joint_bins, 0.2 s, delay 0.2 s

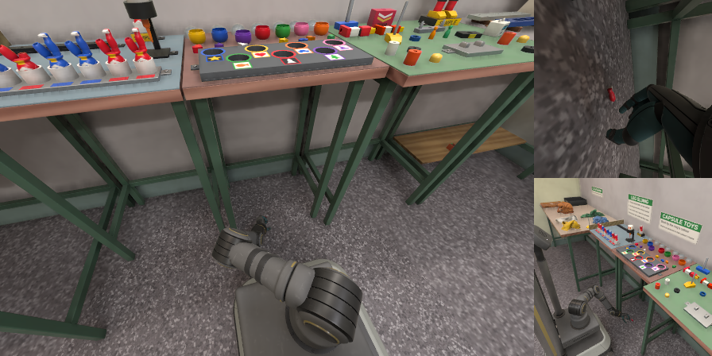R joints -46 99 -30 82 -108 27 146, 512 0 44, 13 -59 -80, 99 7 11, 21, tips 13 16 104, 13 63 106, 5 36 63. Torso joints 8. Base. Head -15 48. Camera 16 138 978, 65 -17 -74, -26 -97 0

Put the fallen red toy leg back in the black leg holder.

128 128 128 128 128 128 128 68 128 128 128 128 128 128 128 128 128 128 141 131 128 128 128
